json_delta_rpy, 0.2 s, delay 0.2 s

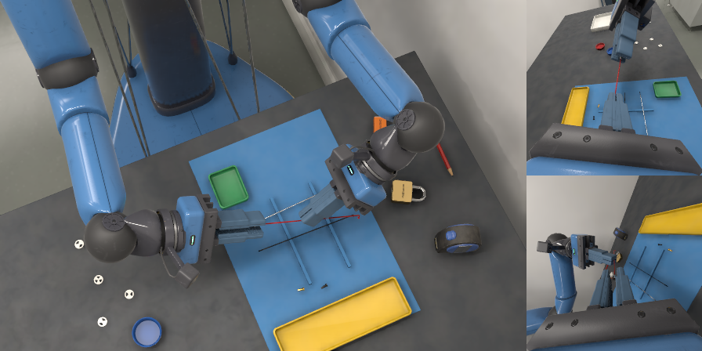R 497 -40 1017, 20 92 -34, 53 -40 -75, 13. L 512 51 994, 14 -80 -59, -94 8 -33, 1. Base. Camera 788 -152 2153, -30 13 -95, 39 92 0

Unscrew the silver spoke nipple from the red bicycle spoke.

{"right": {"position": {"x": 0.1, "y": -0.2, "z": -0.8}, "rotation": {"roll": 0.0, "pitch": 0.2, "yaw": -0.1}, "grip": 0.00}, "left": {"grip": 0.00}}
